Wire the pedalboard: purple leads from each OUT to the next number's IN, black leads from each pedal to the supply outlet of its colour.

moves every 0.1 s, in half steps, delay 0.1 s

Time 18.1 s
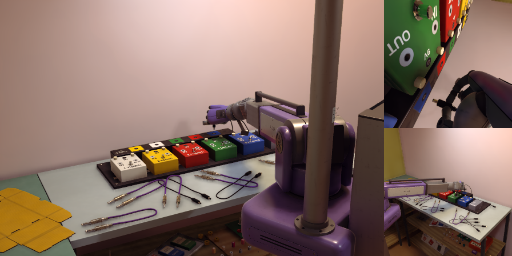C520 R517675749490546588401500489000t519537604i520557604m507532570r492528564l483531556e553644685

hold
R500510502498500500500
R499520504496500501500
R498522502496500501500
R498518500
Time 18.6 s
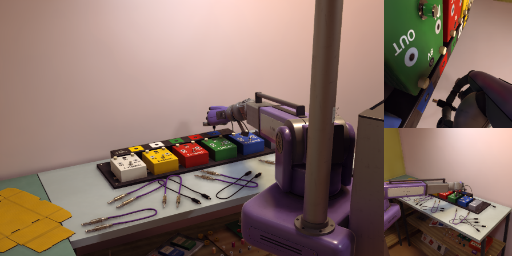C520 R517677749490547587401499489000t519537604i520557604m507532570r492528564l483531556e554645686

R499514496
R501510496
R501506496
Rt502510494i500491494
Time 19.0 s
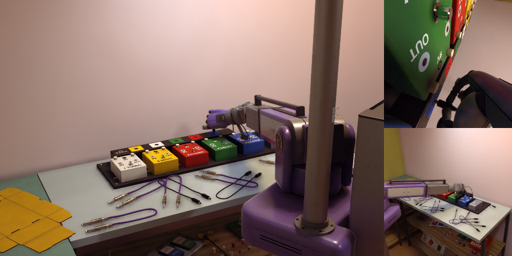C520 R517681749490548587401499489000t519537604i520557604m507532570r492528564l483531556e553648686

Rt503511493i501490493
Rt503513491i502488492
Rt503515490i503488492
Rt502516490i501487491
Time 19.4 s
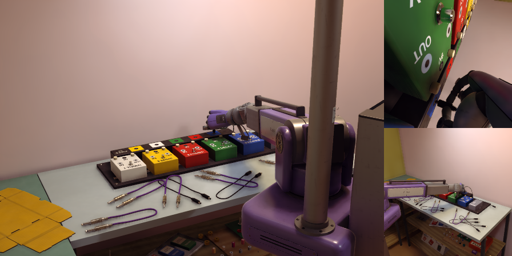C520 R517681749490548587401499489000t519537604i521557603m507532570r492528564l483531556e553648686

Rt503521485i504483487
R500506498t503522484i504482487
R500510498t503523483i504482486
R500514500i504482487
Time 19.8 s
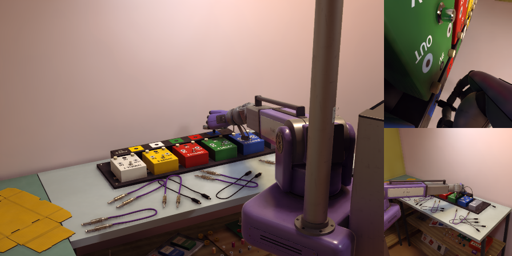C520 R517681749490548587401499489000t518537604i519556603m507532570r492528564l483531556e554649686

R500516502
R500518502
R498520502
hold
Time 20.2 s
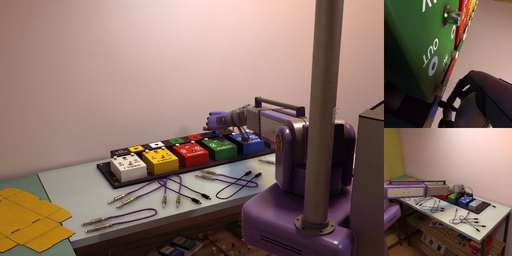C520 R517683748490548587401499489000t517537604i519556603m507532570r492528564l483531556e553650686

Rt504522484i505481485
hold
hold
R501504504t503514491i503488492r500500499
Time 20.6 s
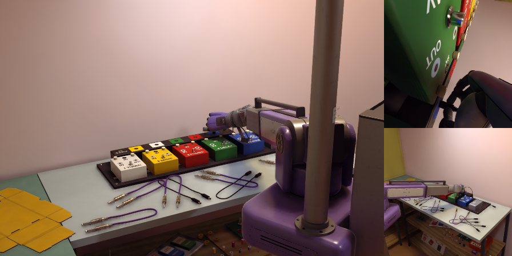C520 R517683748490548587401499489000t516537604i519556603m507532570r492528564l483531556e553650686

R501498504t501503499i501498499r500500499
R501496504t500499500i500501500r499500500
Rr499500500
R502498500t500499499i499500500r500500499
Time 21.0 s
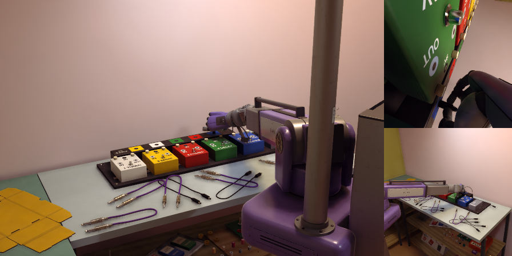C520 R517683749490549587401499489000t517536605i519558603m507532570r492528564l483531556e553650686

R502498500t500499499i500501500r500500499
Rt500496499i500503501
R502494498t500492501i499508502m500500503r500500503l500500502
R503484481t501491501i498511502m500502510r499502506l500500508
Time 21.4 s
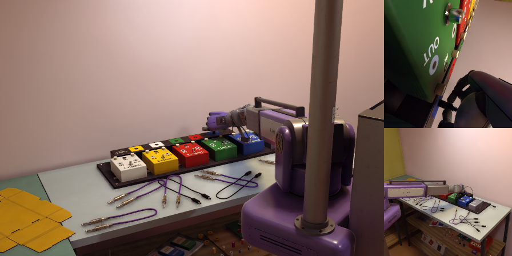C520 R517683749490548587401499489000t517533604i519560604m507532570r492528565l483531556e553650686

R506474464498502500500t501495500i498508501m500503513r500502509l499501511
R514466455496504501500i499503500m499503512r500501505l499501507
R525464459490508502500t500501499i500499500m499503508r500501503l500500503
R546466474482516501500m500501503r499501503l500501502
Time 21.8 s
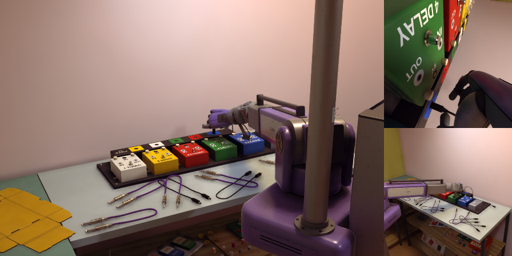C520 R519678742492550586400499491010t518527605i517569605m506535583r492530573l482532565e554646680

R561472489474522503500m500501503l500501502
R569472498472526503500r500501503l500501502
R567474498472526503500r500500502l500501502
R557478498476522502500l500500504
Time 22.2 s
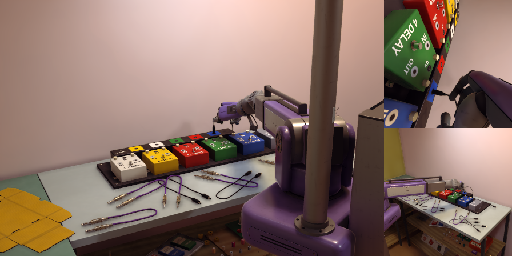C520 R532672740503564577400497506009t517528604i517568605m506536586r491531577l482532567e560636677

R542484499480516503500r500500501
R524490500490510502500l500500501
Rl500500501
hold
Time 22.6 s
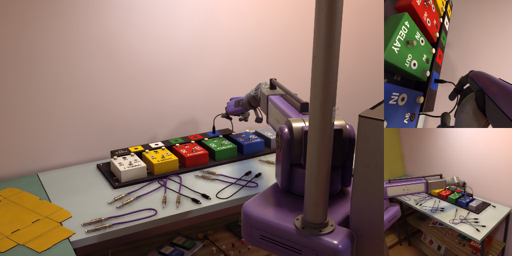C520 R539670739509572569401496517009t517528604i517568605m506536587r491531578l482532570e565630678

hold
B500499500
B504491500
B511478500
R501502504498500500500 B517466500
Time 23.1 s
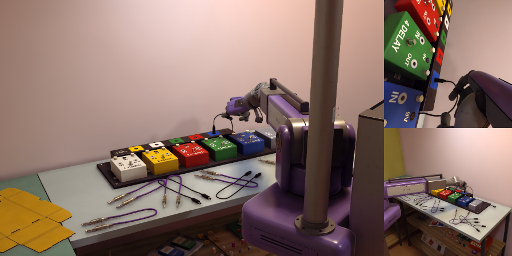C520 R540669740509572569401496517009t517528604i517568605m506536587r491531578l482532570e565630679

B519462500
B517467501
B510480501
R499494494
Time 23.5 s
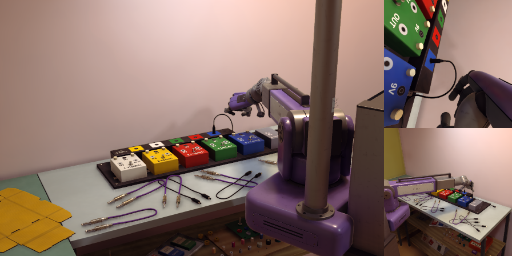C520 R544671759509573568401496517009t517528604i517568605m506536587r491531578l482532570e569630697

hold
hold
hold
hold
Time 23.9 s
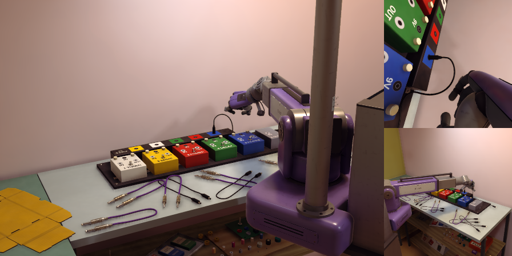C520 R544670758509572568401497517009t517528604i517568605m506536587r491531578l482532570e569630697

hold
hold
R516500507498508500500
R532502519494518503500
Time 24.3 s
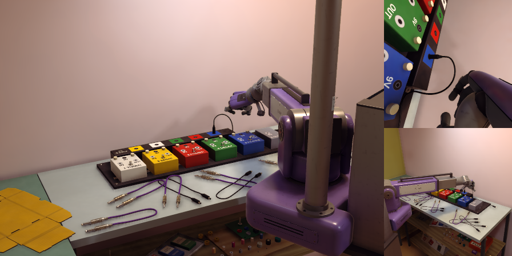C520 R544670759509573568402496517009t517528604i517568605m506536587r491531578l482532570e569630697

R550504532491526506500
R560506538489532506500
R567508543489536506500
R571508544489538506500
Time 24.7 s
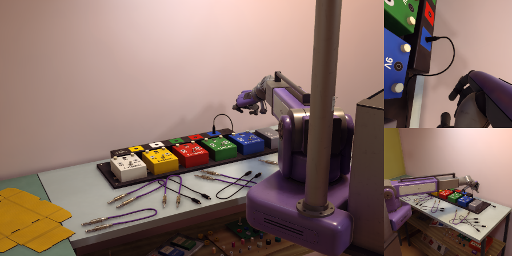C520 R554672765519577561407495535009t517528604i517568605m506536587r491531578l482532570e573630702

R571512544487538506500
R569514543487538506500
R569522543489538504500
R566528541489538504500
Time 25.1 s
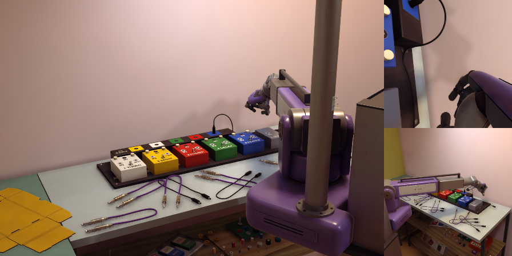C520 R571676775530584545421495562009t517528604i517568605m506536587r491531578l482532570e580631712

R560536538489538506500
R557544537489538506500
R553552533489538504500
R546556530489536504500
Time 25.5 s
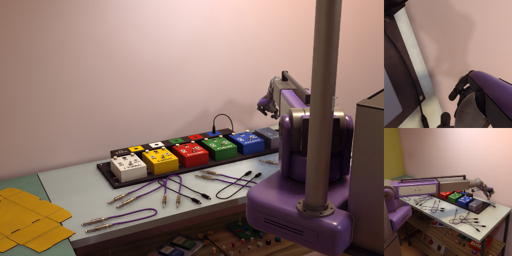C520 R582683781536588531438498578009t517528604i517568605m506536587r491531578l482532570e583634720

R537550524491530504500
R527538517492524503500
R516520507
R506506501498504500500
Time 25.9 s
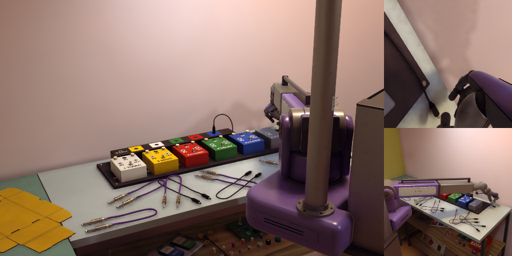C520 R589693786538591518455502589009t517528604i517568605m506536587r491531578l482532570e585642729

R500498498
hold
hold
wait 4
R502514500500502500500
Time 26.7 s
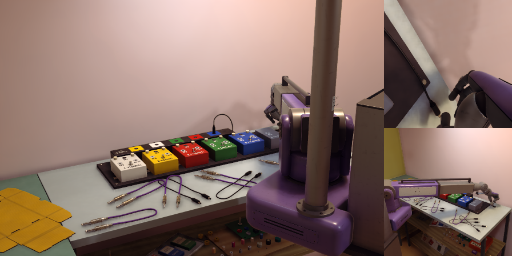C520 R589693786538591517455502589009t517528604i517568605m506536587r491531578l482532570e585642729

R504530501500502502500
R504536501
R504532499
R504526499
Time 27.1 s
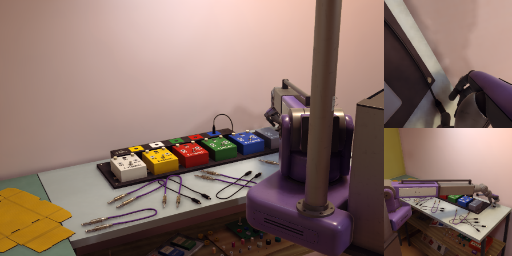C520 R590698786537591517455502590009t517528604i517568605m506536587r491531578l482532570e585646730

R502522500
R502512500
hold
hold
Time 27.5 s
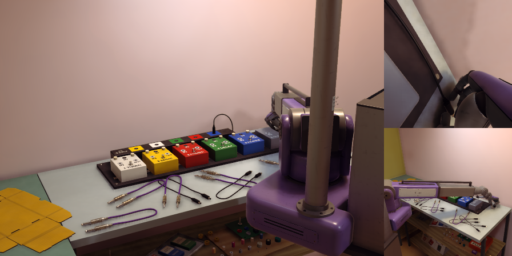C520 R590702787537591517455501590009t517528604i518568605m506536587r491531578l482532570e586649730

Rt500502500i500499500
Rt500505500i500496500
hold
hold
Rt500502500i500496500
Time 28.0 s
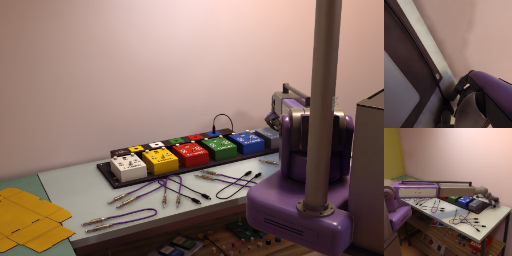C520 R590702787537591518455501590004t517532604i518565604m506536587r491531578l482532570e586650730

Ri500496500
Rt500502500
Rt500502500i500496500
Rt500503500i500496500
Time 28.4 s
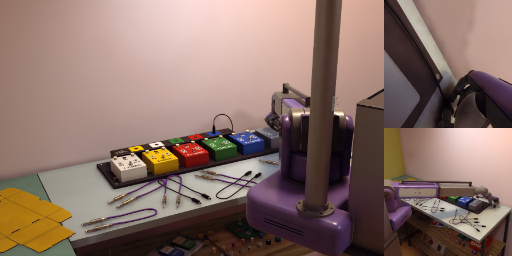C520 R590702787537591517455501590000t517534604i518562604m506536587r491531578l482532570e586650730

Rt500503500
Rt501500500i500500501
Rt501501498i501498499m500500499r500500498l501500499
Rt501502497i501497498m500498496r500499496l502499496
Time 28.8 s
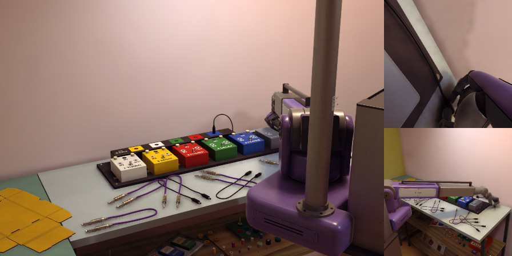C520 R590702787537591517455501590000t517535605i519560604m506536587r491531578l482532570e586650730

hold
Rt500503499i500496499m500498496r500499496l502499496
Rm500498496r500499496l501499496
Rm500498496r500499496l501499496
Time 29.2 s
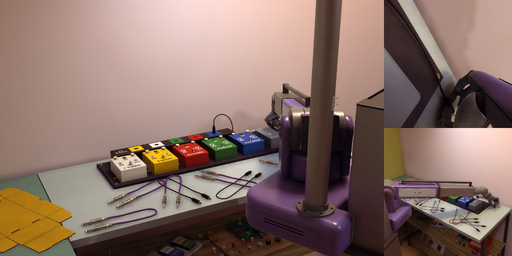C520 R590702787537591517455501590000t518536603i519559603m506534582r492530575l483531566e586650730

Rm500499496r500499496l501499496
R499494496t500507496i501493496m500499496r500499496l501500498
R499478496500498498500t501513493i503488493r500499496
R501468494500492498500t501514491i503486491m500499496r500499496l500501498
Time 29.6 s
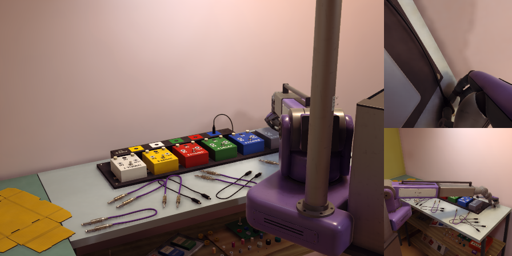C520 R590702786537591517455501589000t518537603i519558603m507532578r492529570l484530561e586648730

R505472491502482500500t501509495i502491495m500499496r500499496l500500498
R508484488502476500500t501506496i501494497r500499496l500500498
R510490488504472497500t501506497m500500497r500500496l500500498
R510492488504470497500
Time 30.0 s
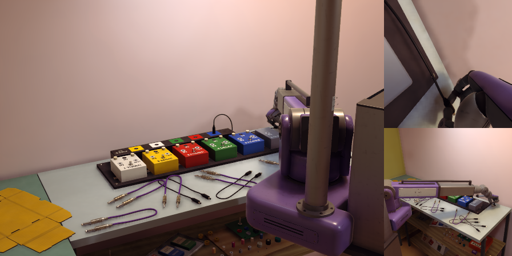C520 R591697785536591522446501584000t517537604i519558603m507531574r492528567l483530559e589646728

R512494488502470500500m500501498
R514494487502470500500t501508495i502492495m500501498r500501497
R512496488502470498500t501507496m500501498l501500500
R512496488504470497500
